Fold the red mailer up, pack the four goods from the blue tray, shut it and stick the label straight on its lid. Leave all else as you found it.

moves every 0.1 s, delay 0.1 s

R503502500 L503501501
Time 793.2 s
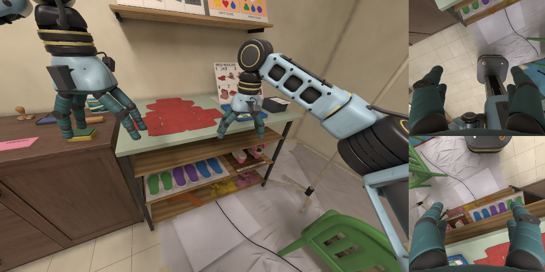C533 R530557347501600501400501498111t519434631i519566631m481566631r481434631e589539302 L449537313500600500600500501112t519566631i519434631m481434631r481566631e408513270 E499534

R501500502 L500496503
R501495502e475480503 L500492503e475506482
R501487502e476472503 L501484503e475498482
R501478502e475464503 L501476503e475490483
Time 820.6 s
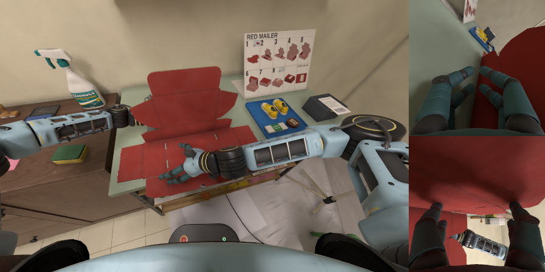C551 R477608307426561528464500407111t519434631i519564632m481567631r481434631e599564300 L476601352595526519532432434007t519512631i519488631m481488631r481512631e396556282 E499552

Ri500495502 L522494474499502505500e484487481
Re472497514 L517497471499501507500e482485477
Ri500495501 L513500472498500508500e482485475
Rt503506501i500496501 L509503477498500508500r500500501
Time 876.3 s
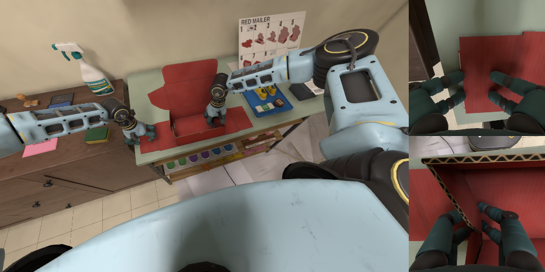C560 R514638350499600501403499474000t517495630i519507631m481509628r481495629e584548328 L433643326508600503596491528036t519527611i519474610m481474610r481526611e400552271 E483561

Li500498502
Li500498502
Lm500497503
Li500497502
L504506501500500498500
L504503501501500495500i500497503m500497503
L504500501502500491500
L505495501502500488500m500497503
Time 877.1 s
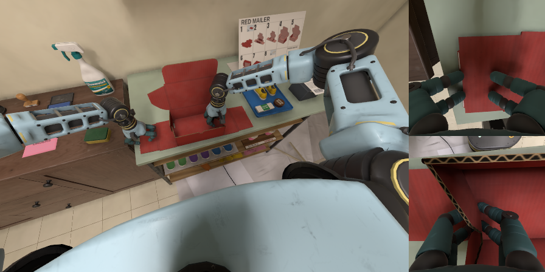C560 R514638350499600501403499474000t517495630i519508631m481509628r481495629e584548327 L433643326511599504595488528037t519527611i519473611m481473611r481526611e399552270 E483561

L505490502503500486500
L507484502504500484500i500499501
L508478503505500481500
L510475503506499480500i500502498m500502498
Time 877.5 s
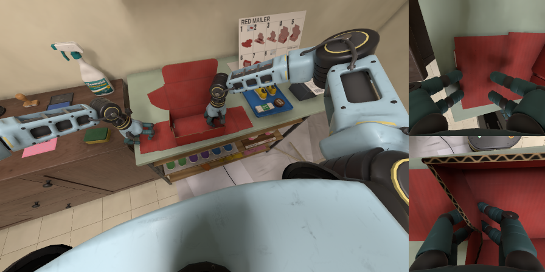C560 R514638350499600500403499474000t517495630i519508631m481509628r481495629e584547327 L435638326527596508592472527039t519527611i519471613m481471613r481526611e395552264 E483561

L512474504506500479500
L515474505505500480500i500502498
L517477506505500482500m500501499
L519481506504500485500m500501499
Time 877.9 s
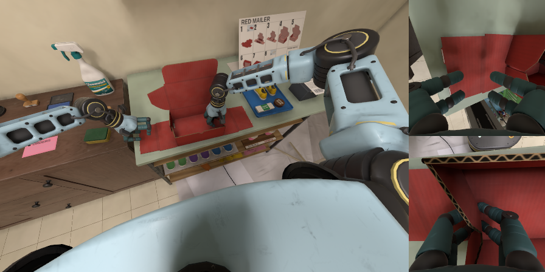C560 R514638350499600500403499474000t517495630i519508631m481509628r481495629e584547327 L439629328547587514584451524037t519527611i519473611m481473611r481526611e391554258 E483561

L518485506503500488500
L514490505
L507497502
L495505498499500502500
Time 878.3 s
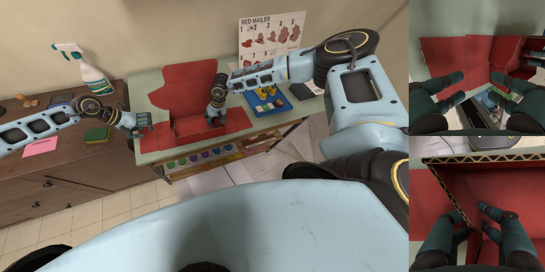C560 R514638350499600500403499474000t517495630i519508631m481509628r481495629e584547327 L444625329555582517578442522037t519527611i519473611m481474611r481526611e390555257 E483561

L482514495497500507500
L473523492496500510500
L471530492496500512500t500501501i500499501m500499501r500501501e493501485
L477535493496500512500
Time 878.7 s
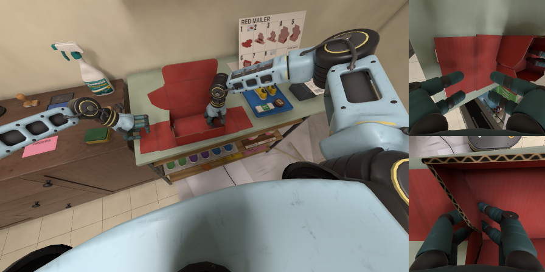C560 R514638350499600500403499474000t517495630i519507631m481509628r481495629e584547327 L437630327549586514583449524037t519527611i519473611m481474611r481526611e390555256 E483561

L486534496496500512500m500498502r500502502
L499527499497500509500t500501501i500499501
L509516503t500503503i500497503m500497503r500503503
L516506505500500501500
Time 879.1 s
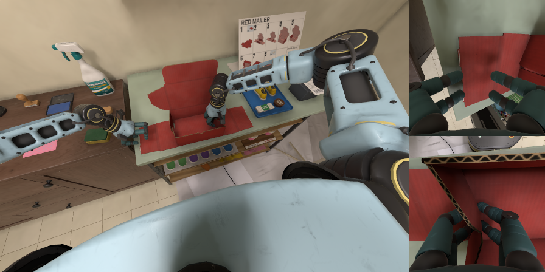C560 R514638350499600500403499474000t517495630i519507631m481509628r481495629e584548327 L433639326540591511587458525040t519528613i519472612m481471613r481528613e392556259 E483561

R503512498 L519497506501500497500t500505504i500495504m500495504r500505504
R503509499 L518481505502500492500i500496503
R503505499 L519466505504500487500t500504503i500495503m500495503r500505503
R503502499 L523456505504500485500i500498502
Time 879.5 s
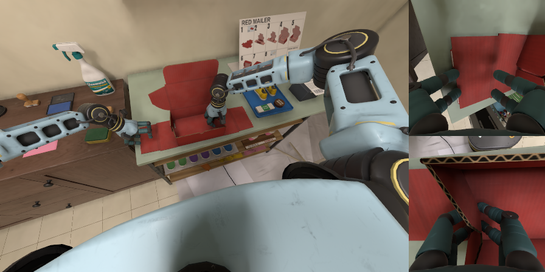C560 R515638350500600500403500474000t517495630i519507630m481509628r481495629e585547327 L437635327544589513585454525054t519533617i519463619m481463619r481533616e392555259 E483561

R502499498 L526453504505500485500t500505503i500497502m500497502r500505503
R500499498 L530456502504500485500i500498502r500504503
Rt502521487m500471482 L528458500504500486500t500505506i500496507m500496507r500506508
L533458499504500485500t500502507i500497507m500497507r500505508
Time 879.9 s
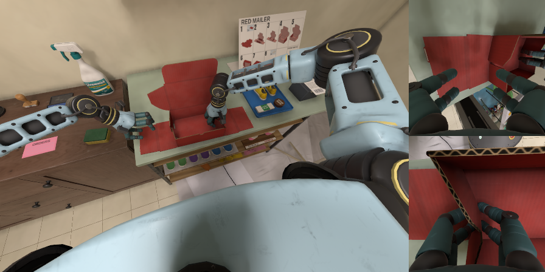C560 R515637348500600500404500474000t517495630i519508631m481509629r481495629e584547326 L444620327557580517577440523062t519539620i519460621m481460621r481538620e389554254 E483561

R501501500 L539457500505500483500t500504508i500497508m500497508r500504509e491499479
L546458501505500480500t500503506i500498505r500503506e492501481
L551461503506501477500t500500499i500502498m500502498r500498498
L558469507506501476500t500497499i500505499m500505499r500495499
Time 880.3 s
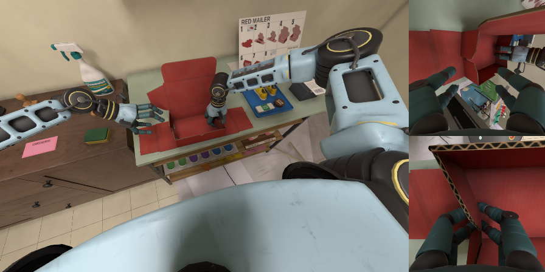C560 R515637348500600500404500474000t517495630i519508631m481509629r481495629e584547326 L457606328572566521564425518069t518542628i519458628m481457628r481543628e389553254 E483561

L563480511507500476500t500492498i500512498m500512498r500488498
L565499515506500478500t500495492i500505492m500505492r500495492
L561515516505499482500
L545519512t500498492i500499492m500500492r500500492
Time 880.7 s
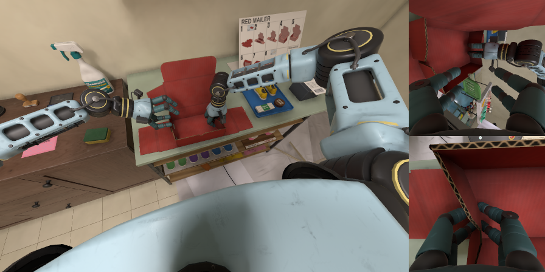C560 R515636348500600500404500474000t517495630i519508631m481508629r481495629e584547326 L476602332585546524544411512053t518535621i519466622m481466622r481534622e393560260 E483561

L527514507501499494500t500496494i500502494m500503494r500497494
Lt500494494i500505494m500506494r500495494
Lt500497499i500505499m500505499r500496499
Lt500491497i500514495m500513495r500487495
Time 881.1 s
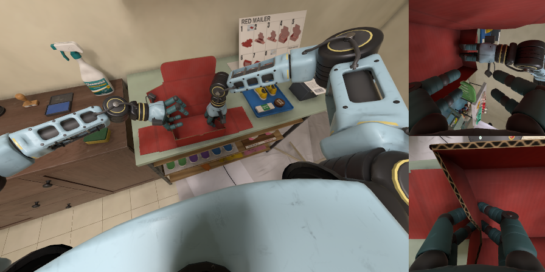C560 R515636348500600500404500474000t517495630i519508631m481508629r481495629e584547326 L483605333588541525540409512045t519530614i519469615m481470615r481531615e396564263 E483561

Lt500497499i500504499m500503499r500497499
Lt500494497i500507497m500507497r500492497
Lt500503499i500496499m500496499r500504499
L502502499500500500500t500503500m500496499
L503501498
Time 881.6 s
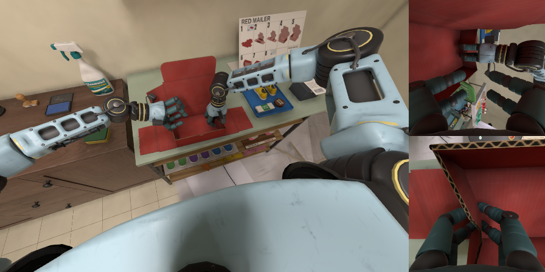C560 R515636348500600500404500474000t517495630i519508631m481508629r481495629e584547326 L483605333588541526539409512035t519526612i519475613m481475613r481525613e396564263 E483561

hold
hold
hold
L489500497497500507500t500499499i500501499m500501499r500499499
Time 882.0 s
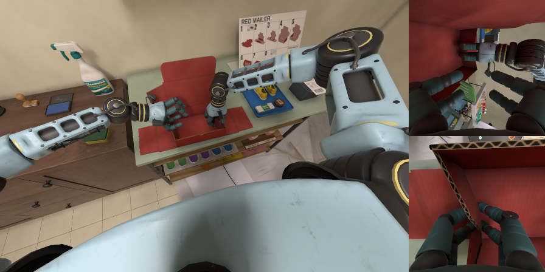C560 R515636348500600500404500474000t517495630i519508631m481508629r481495629e584547326 L483605333588541526539409511041t519528613i519472613m481471613r481529613e396564263 E483561

L474499494495500514500t500498499i500502499m500503499r500497499
L457498489493500523500t500494497i500509496m500509496r500491496e475461468
L446497486491500528500t500498499i500502499m500503499r500498499
Rt501521488m500471481 L439497485490500532500t500495497i500508496m500508496r500493496
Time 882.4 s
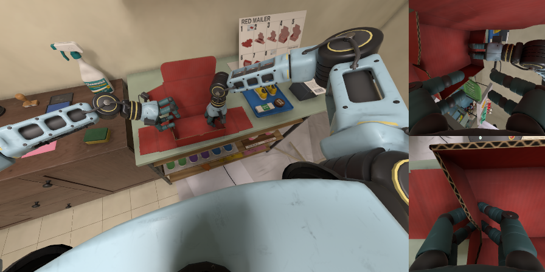C560 R515636348500600500404500474000t517495630i519508631m481508629r481495629e584547326 L472605330579557523555418516031t519524611i519477611m481477610r481523611e392554260 E483561

L436499484490500533500t500502500i500497500m500497500r500503500
L438511486490500534500
L440526488489500534500
L446543492489499535500m500497501e496489490
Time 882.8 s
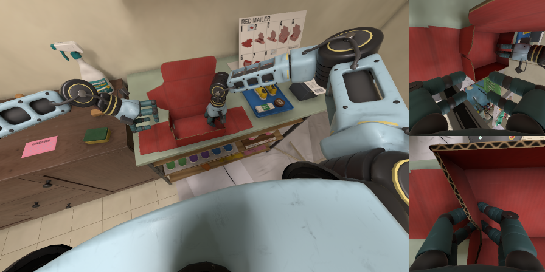C560 R515636349500600500404500474000t517495630i519508631m481508629r481495629e584547326 L451607325555582516579443523035t519526611i519475611m481475610r481525610e390545256 E483561

L450555494489499535500
L455563496490500535500
L461566496490500533500
L472562497493500524500
